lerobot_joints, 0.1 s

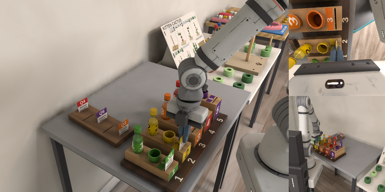R joints -1 3 138 0 39 -60, 380 5 880, 0 0 -100, -88 48 0, 2. Torso joints 399. Base. Camera 471 610 1417, 5 -84 -54, -100 -6 1
{"j1.pos": -0.8, "j2.pos": 2.7, "j3.pos": 138.2, "j4.pos": 0.1, "j5.pos": 38.7, "j6.pos": -60.5, "grip.pos": 2, "t1.pos": 399.1, "forward.pos": 0.0, "left.pos": 0.0, "turn_left.pos": 0.0}

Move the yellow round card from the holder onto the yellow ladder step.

{"j1.pos": -0.8, "j2.pos": 2.9, "j3.pos": 138.3, "j4.pos": 0.1, "j5.pos": 38.5, "j6.pos": -61.1, "grip.pos": 16, "t1.pos": 399.0, "forward.pos": 0.0, "left.pos": 0.0, "turn_left.pos": 0.0}
